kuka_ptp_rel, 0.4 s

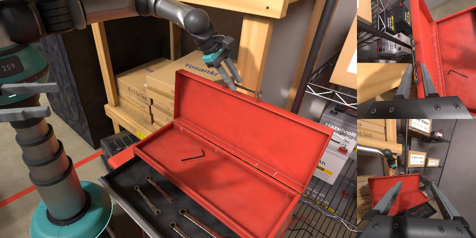R joints 15 14 -1 140 -114 71 -17, 384 -9 1144, 53 84 -7, 85 -53 2, 80. L joints 100 77 -103 91 -118 68 15, 476 507 1009, 43 38 -82, 0 -91 -42, 22. Torso joints 259. Camera 828 -111 1376, -57 57 -59, 72 70 -1

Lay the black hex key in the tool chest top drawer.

R: PTP_REL {A1 0.08, A2 -0.05, A3 -0.12, A4 -0.07, A5 -0.12, A6 0.01, A7 0.03}
L: PTP_REL {A1 -0.23, A2 1.19, A3 1.57, A4 12.08, A5 -3.60, A6 6.96, A7 14.54}
